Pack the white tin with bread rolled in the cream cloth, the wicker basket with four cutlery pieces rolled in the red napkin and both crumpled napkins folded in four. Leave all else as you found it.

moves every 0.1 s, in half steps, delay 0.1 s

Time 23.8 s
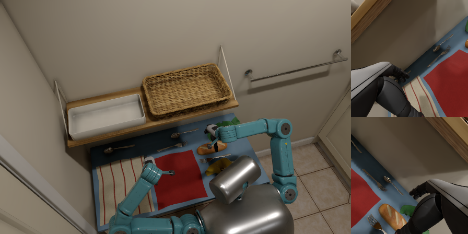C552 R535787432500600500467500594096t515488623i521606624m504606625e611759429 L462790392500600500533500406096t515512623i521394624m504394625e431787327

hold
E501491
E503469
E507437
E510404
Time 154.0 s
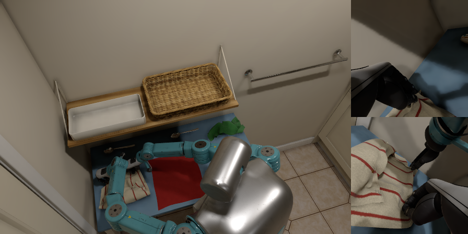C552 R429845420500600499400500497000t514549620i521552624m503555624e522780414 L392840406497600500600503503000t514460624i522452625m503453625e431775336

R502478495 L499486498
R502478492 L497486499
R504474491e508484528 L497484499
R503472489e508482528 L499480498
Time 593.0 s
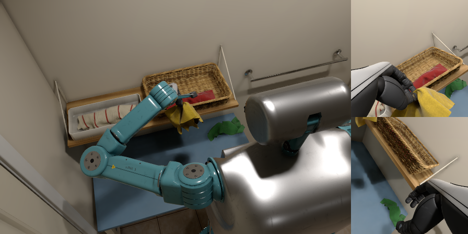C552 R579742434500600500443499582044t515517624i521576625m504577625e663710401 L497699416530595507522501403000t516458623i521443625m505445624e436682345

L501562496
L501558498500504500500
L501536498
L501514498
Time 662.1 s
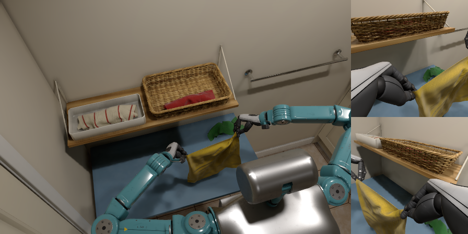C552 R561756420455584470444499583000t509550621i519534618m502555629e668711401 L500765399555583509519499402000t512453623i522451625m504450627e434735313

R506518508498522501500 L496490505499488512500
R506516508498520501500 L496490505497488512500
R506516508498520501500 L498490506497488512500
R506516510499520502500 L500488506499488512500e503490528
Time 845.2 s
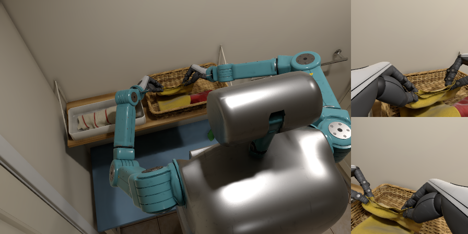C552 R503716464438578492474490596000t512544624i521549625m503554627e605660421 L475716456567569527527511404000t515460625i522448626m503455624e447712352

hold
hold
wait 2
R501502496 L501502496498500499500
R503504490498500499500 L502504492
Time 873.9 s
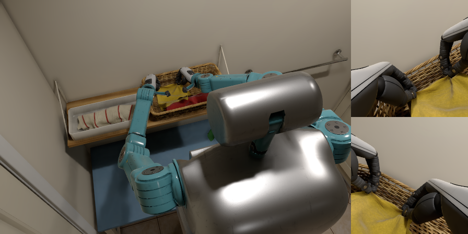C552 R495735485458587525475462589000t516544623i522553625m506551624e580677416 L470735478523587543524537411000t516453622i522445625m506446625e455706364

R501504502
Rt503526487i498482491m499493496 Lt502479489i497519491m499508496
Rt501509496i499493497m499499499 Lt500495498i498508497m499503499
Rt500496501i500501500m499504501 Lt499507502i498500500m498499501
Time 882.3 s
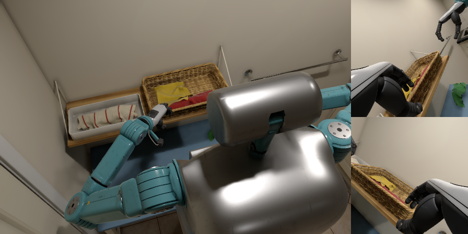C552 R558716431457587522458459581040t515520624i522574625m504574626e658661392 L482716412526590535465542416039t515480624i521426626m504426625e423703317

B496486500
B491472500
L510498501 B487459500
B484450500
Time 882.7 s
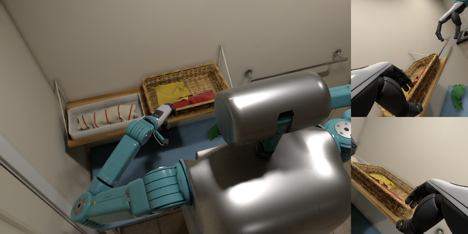C552 R572716431457588522458459581040t515520624i522574625m504574626e669661392 L496716412526590535465542416039t515480624i521426626m504426625e434703317

B482446500
R502500501 B483447500
B485452500
B488461500
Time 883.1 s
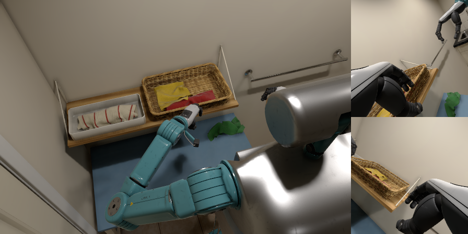C552 R594716430457587522458459581040t515520624i522574625m504574626e694661391 L518715411525590535465542416039t515480624i521426626m504426625e459703316

B491473500
B496488500
hold
hold
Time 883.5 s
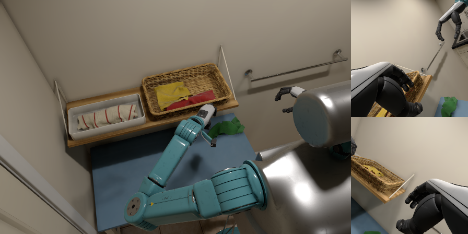C552 R602716429456587522458459581040t515520624i522574625m504574626e701661390 L526715411525590535465542416039t515480624i521426626m504426625e466703316

hold
hold
hold
hold
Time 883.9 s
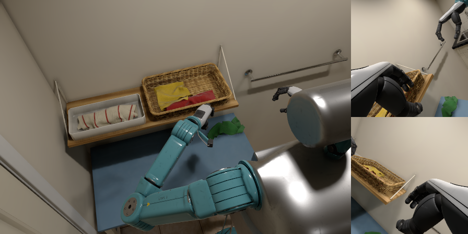C552 R601716430457587522458459581040t515520624i522574625m504574626e701661391 L526715411525590535465542416039t515480624i521426626m504426625e466703316

hold
hold
hold
hold
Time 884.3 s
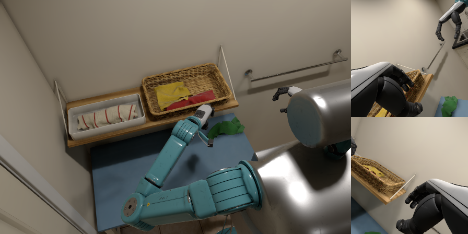C552 R601716430457587522458459581040t515520624i522574625m504574626e701661391 L525716411526590535465542416039t515480624i521426626m504426625e466703316

hold
R498504499e501510498 L498506499
R498512499e504524495 L498512499e498510499
R500520500e504534493 L500518500e498516501
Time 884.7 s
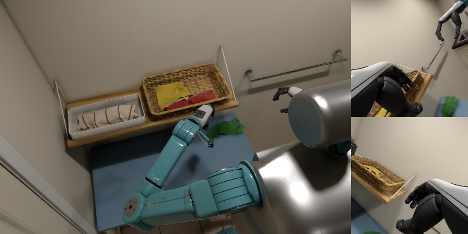C552 R601717429457588522458459581040t515520624i522574625m504574626e701663390 L525717411526590535465542416039t515480624i521426626m504426625e466704316

R502524501e504538493 L502524501e498524501
R502530501e504542493 L500530500e498530501
R500538500e504550495 L500538500e498536501
R498544499e502554494 L500544500e498540501
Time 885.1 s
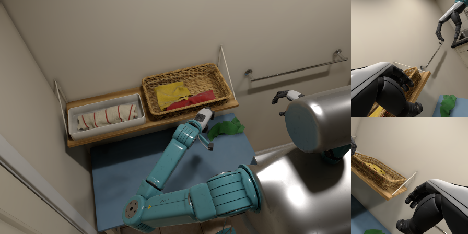C552 R601723430457587522458459581040t515520624i522574625m504574626e702672389 L525723411526590535465542416039t515480624i521426626m504426625e465710316

R500548500e501556496 L500550500e498542499
R500554500e501558496 L499554502e501546498
R500552500e501556496 L499550502e501544498
R500544500e501550498 L500544500e500542500
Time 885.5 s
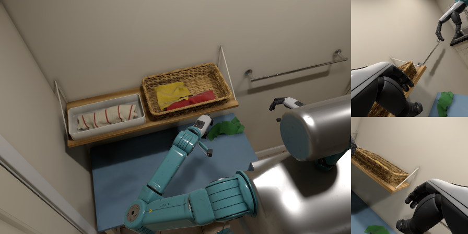C552 R601734429457587522458459581040t515520624i522574625m504574626e702684388 L525734411526590535465542416039t515480624i521426626m504426625e465719316

R499542502e501548498 L498544499e498542499
R500544500e501550498 L500544500e498542499
R500540500e501548498 L500540500e498540501
R500540500e502546499 L500540500e498540501
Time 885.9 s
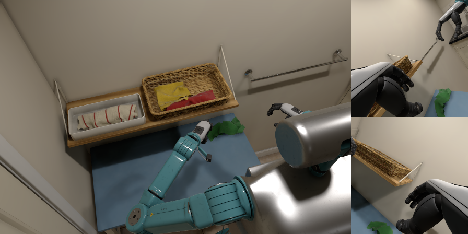C552 R601743430457587522458459581040t515520624i522574625m504574626e702694388 L525743411526590535465542416039t515480624i521426626m504426625e465728316

R500544500e501548498 L500542500e498542501
R500544500e501548498 L500542500e498542501
R500544500e501548498 L500544500e498542501
R500542500e500548500 L500542500e498542501
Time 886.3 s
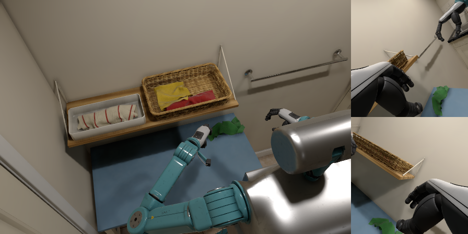C552 R601752430457587522458459581040t515520624i522574625m504574626e703704388 L525752411526590535465542416039t515480624i521426626m504426625e465737316

R500544500e500548500 L500544500e499544502
R500544500e500548500 L500542500e499544502
R500542500e502546501 L500542500e498542501
R500544500e502548501 L500544500e498542501
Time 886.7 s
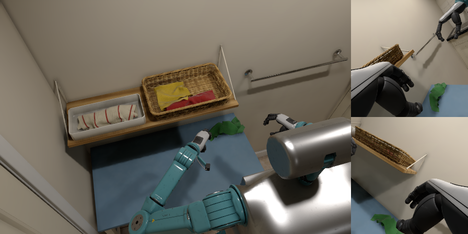C552 R601761430457587522458459581040t515520624i522574625m504574626e703714388 L525761411526590535465542416039t515480624i521426626m504426625e464746316

R500544500e500548500 L500544500e498544501
R500546500e501556498 L500546500e498544501
R499544502e502560494 L500546500e497544503
R499548502e502564494 L500546500e498544501
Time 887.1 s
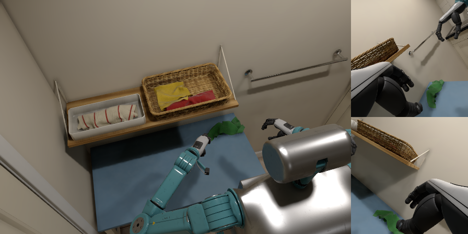C552 R601771430457588522458459581040t515520624i522574625m504574626e703726387 L525771411526590535465542416039t515480624i521426626m504426625e464755316

R499546502498500499500e501560496 L500544500e498544501
R499550502e501556498 L500546500e498544501
R499548502498500499500e499550502 L500544500e497542503
R499552504498500499500e499548504 L500544500498500499500e497542503
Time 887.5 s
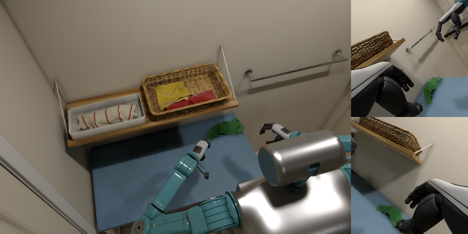C552 R601781430457588521458460582040t515520624i522574625m504574626e703738387 L525781411526590535465542416039t515480624i521426626m504426625e463764317

R499550504498500499500e498544506 L500540500e497542503
R499552504498500499500e498544506 L500542500e498542501
R499552502496500499500e498544506 L500544500e498540501
R499550502e498542506 L500540500e496540501
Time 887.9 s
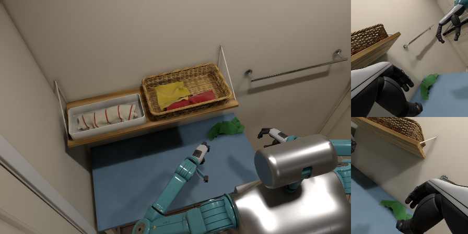C552 R601792431457589519458462582040t515520624i522574625m504574626e703747388 L525790411526590534465542416039t515480624i521426626m504426625e463773317

R499548504496500499500e498542508 L500538500e495540503
R499552504e498544508 L500542500e495542503
R499556504496500499500e498548508 L500546500e495542503
R499556504496500499500e498548508 L500544500e495542503
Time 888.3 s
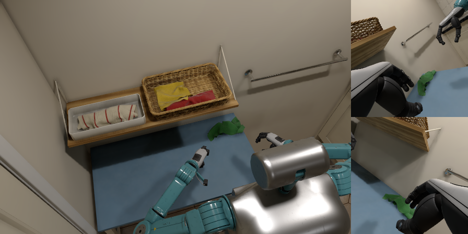C552 R600803431458589517457464583040t515520624i522574625m504574626e702757390 L525798411526590534465542416039t515480624i521426626m504426625e462782318

R499556504496500499500e497546510 L500542500e497542503
R499556504496500499500e497544510 L500542500e497542503
R499554504496500499500e497546510 L500542500e495540503
R499554504496500499500e497546510 L500542500e495540503
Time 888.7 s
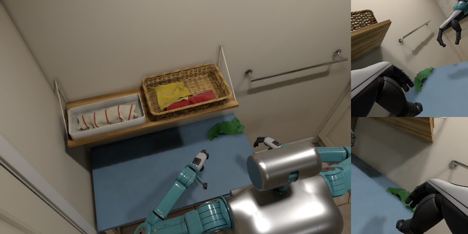C552 R600815432459590514457467584040t515520624i522574625m504574626e702767392 L525807411526590534465542416039t515480624i521426626m504426625e461790318

R499550502496500499500e497544510 L499540502e495540505
R499542502496500499500e499540510 L499538502e496540507
R499534502e500532508 L499532502498500499500e496534507
R499526502498500499500e500524506 L499526502e498524506
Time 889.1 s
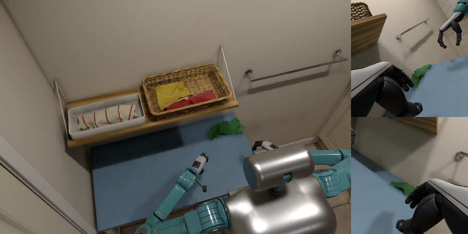C552 R600824432459591512457470585040t515520624i522574625m504574626e701775394 L525815411526591534465541416039t515480624i521426626m504426625e460799319

R499518502e499514504 L499516502e499514504
hold
hold
L500502500
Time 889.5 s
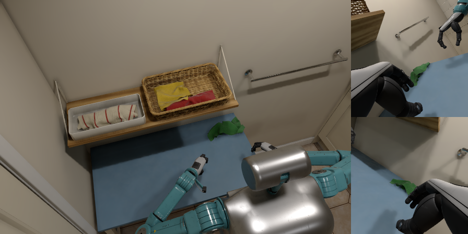C552 R600826433459591511457470585040t515520624i522574625m504574626e701777394 L525817411526591534465541416039t515480624i521426626m504426625e460800320

hold
hold
hold
L499502525504504499500
L498506551510510501500t500499500i500501500m500501500
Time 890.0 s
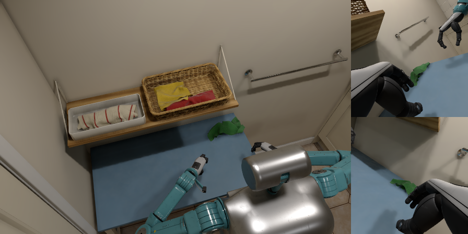C552 R600826433459591511457470585040t515520624i522574625m504574626e701777394 L525817413526590534465542417039t515480624i521426626m504426625e460801321

L497510570516512500500t500495499i500504499m500502499
L498512574518512501500t500498500i500502500m500502500
L502516582516512500500t500497500i500502500m500501500
L504522588517514499500t500500501i500500501m500501500
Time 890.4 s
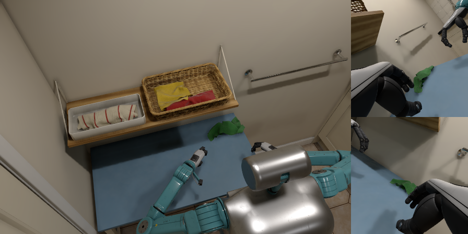C552 R600826433459591511457470585040t515520624i522574625m504574626e701777394 L525820429529586542457551425034t515477624i521429625m504428625e462803332

L507526593515514498500
L509530594511512497500t500501500
L513534589509510498500i500500499
L516540583507510498500
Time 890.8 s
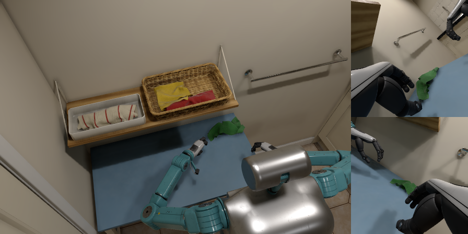C552 R600827433459591511457470585040t515520624i522574625m504574626e701777394 L528826449535581546452558435034t515477624i521429626m504429625e465804348

L519542574505508497500e542514564
L519542566503506497500
L518542555502506499500
L516538546502504499500
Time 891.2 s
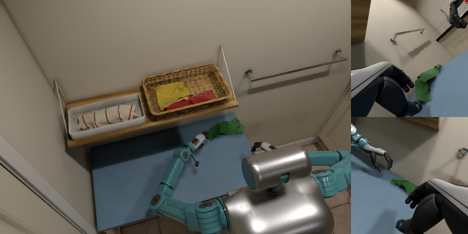C552 R600827433459591511457470585040t515520624i522574625m504574626e701777394 L532834463540579546449561439034t515478624i521429625m504429625e476807360

L511524528
L504510509
hold
hold
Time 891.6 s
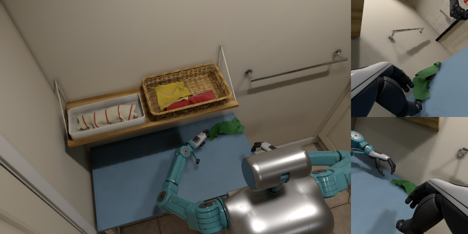C552 R600827433459591511457470585040t515520624i522574625m504574626e701777394 L533837466540579546449561440034t515478624i521429625m504429625e480809363

hold
L502502507499504502500
L506506514499506504500
L511506522497506503500
L510508524497508503500
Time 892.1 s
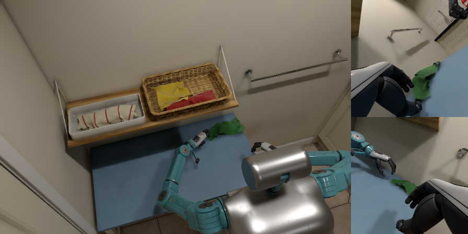C552 R600827433459591511457470585040t515520624i522574625m504574626e701777394 L534838468540580545446560441034t515478624i521429625m504429625e482809366

L512508524497508503500
L512508524497508503500
L511506522496508505500
L507504519497506503500
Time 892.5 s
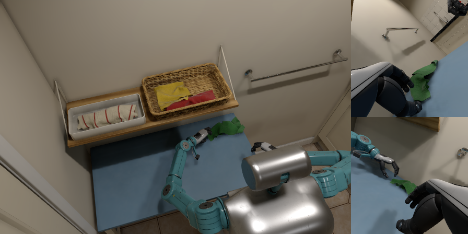C552 R600827433459591511457470585040t515520624i522574625m504574626e701777394 L536840473541582540442557443034t515478624i521429625m504429625e488807373

hold
L501502502
hold
hold
L500502500
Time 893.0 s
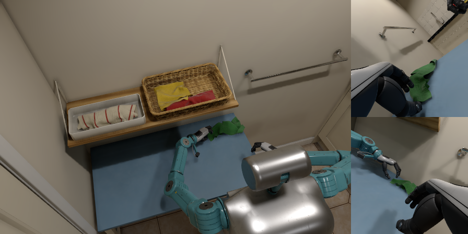C552 R600827433459591511457470585040t515520624i522574625m504574626e701777394 L537840475541583539440556443034t515478624i521429625m504429625e489806375

L501504502
L501506502
L501508502
L501508502
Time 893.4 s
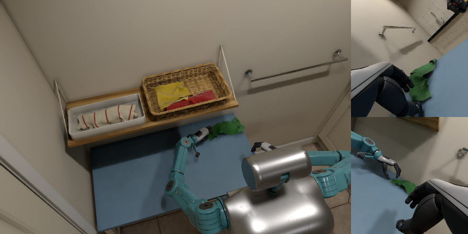C552 R600827433459591511457470585040t515520624i522574625m504574626e701777394 L538841475541583539440556443034t515478624i521429625m504429625e490806376

L501508502
L501506502
L501508502499500502500
L500500500500500500500
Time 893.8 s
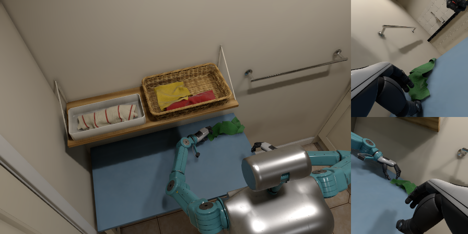C552 R600827433459591511457470585040t515520624i522574625m504574626e701777394 L538842476541583539440556443032t516476624i521429625m504429625e491806376

hold
Lt499503500
Lt499503500
Lt499502500
Lt499502501
L500500500499500502500
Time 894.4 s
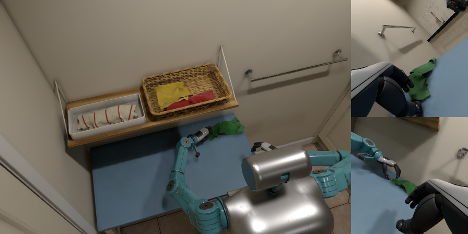C552 R600827433459591511457470585040t515520624i522574625m504574626e701777394 L538842476541583539440556443033t515477624i521429625m504429625e491806376

L501500502
L505502505
L506502508
L506502508t500502500
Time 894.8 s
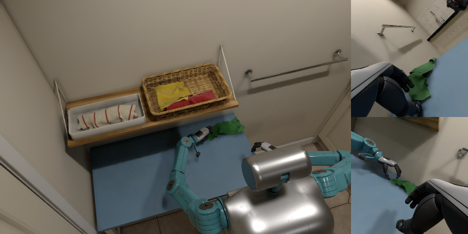C552 R600827433459591511457470585040t515520624i522574625m504574626e701777394 L538842476540583538440556443034t515477625i521429625m504429625e492806377

L506502508
L507502506
L507500506500502500500
L507500506
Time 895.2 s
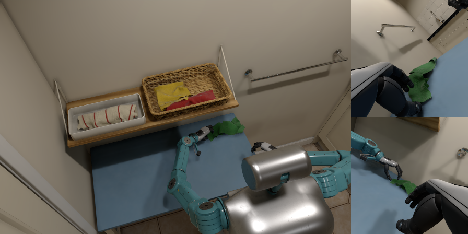C552 R600827433459591511457470585040t515520624i522574625m504574626e701777394 L539842478540583538439555443034t515478624i521429625m504429625e493805378

L509502505
L508502502t501498500
L508502500t501494499i500503500m500501500
L510502501t501490498i500505499m500503499
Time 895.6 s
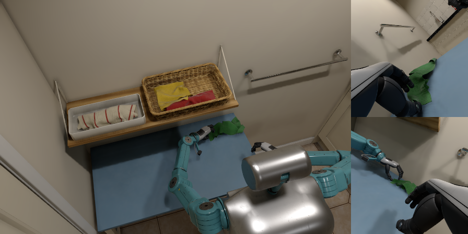C552 R600827433459591511457470585040t515520624i522574625m504574626e701777394 L541842478540583538439555443032t515476624i521430625m504429625e494805379

L510500503t501489498i500506499m500504499
L508500502t500503501i500499501m500501501
L506500500i500497501m500499501
L505500497i500498501m500500501
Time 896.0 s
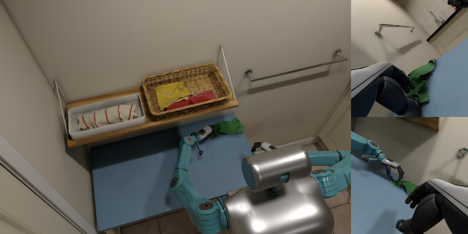C552 R600827433459591511457470585040t515520624i522574625m504574626e701777394 L543842478540583538439555443027t516473624i521432625m504431625e495805379

L505500497
L505502497t499500500i500501500
L505502495t500499500
L505502495i500501500m500501500
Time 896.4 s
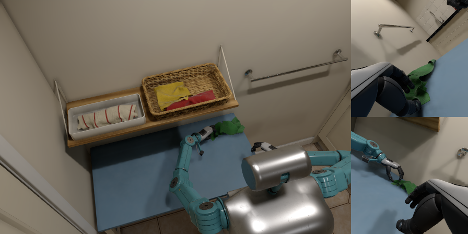C552 R600827433459591511457470585040t515520624i522574625m504574626e701777394 L544842478540583538439556443028t515474624i521432625m504432626e495806379

L505502495t500499500
hold
hold
hold
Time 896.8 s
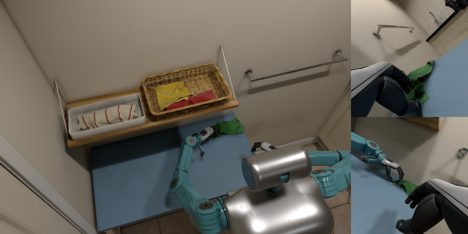C552 R600827433459591511457470585040t515520624i522574625m504574626e701777394 L544842477540583538439555443026t515473624i521432626m504432626e495806378

hold
L499494498497494503500i500501500
L497486495495490505500
L496480493495488505500
L496480493495488505500i500501500m500501500
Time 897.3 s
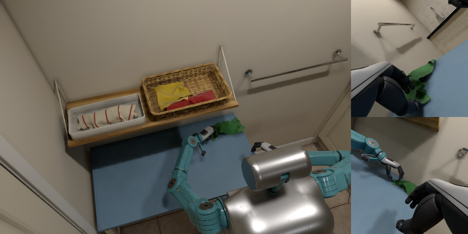C552 R600827433459591511457470585040t515520624i522574625m504574626e701777394 L544840476536585538441552438025t515473624i521433626m504432626e490805377

L500484494492486506500t500499500
L502488494492484506500i500501500
L504494495490482507500m500501500e483484501
L504496495488478507500i500501500
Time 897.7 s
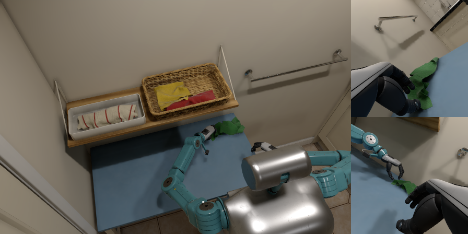C552 R600827433459591511457470585040t515520624i522574625m504574626e701777394 L544838475527589536446545429024t515473624i521434626m504433625e486801377

L505498497488476507500
L505500497486474506500
L504500499484472506500t500499500m500501500
L506500500484472506500
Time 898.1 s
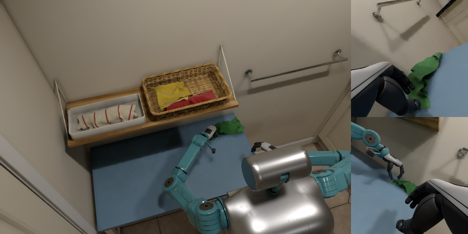C552 R600827433459591511457470585040t515520624i522574625m504574626e701777394 L544838474517594531458535416023t515472624i521435626m504434625e489804377

L506500500484472506500
L506498502486472506500i500501500
L508498502486472506500t500499500
L508498502486474504500
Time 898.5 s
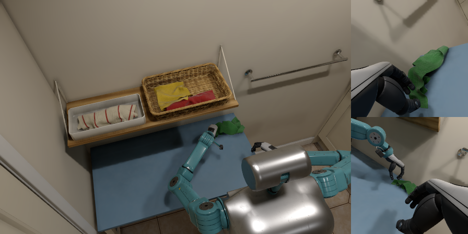C552 R600827433459591511457470585040t515520624i522574625m504574626e701777394 L545838474507597523475524406021t515472624i521436626m504435625e496805380

L508498502486476504500
L508500502486478504500
L509500505487480503500
L507500504489482503500
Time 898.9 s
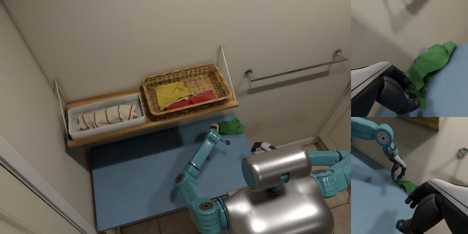C552 R600827433459591511457470585040t515520624i522574625m504574626e701777394 L547838474502599513491514401020t515471624i521436626m504435625e503804384

L506500502493488502500
L502500501
hold
hold
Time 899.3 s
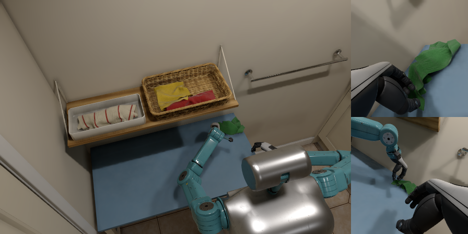C552 R600827433459591511457470585040t515520624i522574625m504574626e701777394 L547838474500599510496510401020t515471624i521436626m504435625e505803385

hold
L500504500500502500500
L498508501500504500500
L495514503498504499500
L495516505498504499500
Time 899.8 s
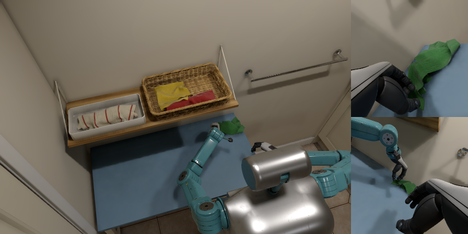C552 R600827433459591511457470585040t515520624i522574625m504574626e701777394 L547839475500599510495510401020t515471624i521436626m504435625e505803385

L496514505498504499500
L497514503500504500500
L497512503500504500500
L496512501498504499500
